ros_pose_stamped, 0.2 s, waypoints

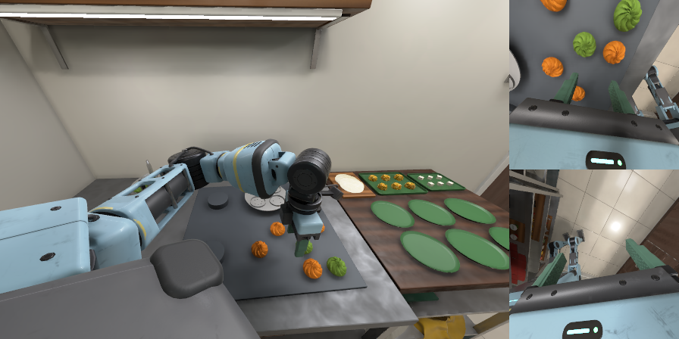R 314 -386 1154, 0 0 -100, 0 -100 0, 110. L 439 205 933, -1 0 -100, -59 -81 0, 57. Base. Head 49 32. Camera 181 67 1312, 56 64 -52, 75 -66 0
right_pose: {position: {x: 0.3142, y: -0.3859, z: 1.1536}, orientation: {x: 1.000, y: 0.000, z: 0.000, w: 0.001}}
right_gripper: {position: 0.1100}
left_pose: {position: {x: 0.4394, y: 0.2054, z: 0.9328}, orientation: {x: -0.951, y: 0.309, z: 0.004, w: 0.000}}
left_gripper: {position: 0.0569}
base: {forward: 0.0000, left: 0.0000, turn_left: 0.000}
head: {pan: 0.851, tilt: 0.551}

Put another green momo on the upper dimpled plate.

right_pose: {position: {x: 0.3140, y: -0.3859, z: 1.1533}, orientation: {x: 1.000, y: 0.000, z: 0.000, w: 0.000}}
left_pose: {position: {x: 0.4713, y: 0.1615, z: 0.9238}, orientation: {x: -0.950, y: 0.314, z: 0.000, w: -0.001}}
base: {forward: -0.0001, left: 0.0001, turn_left: 0.000}
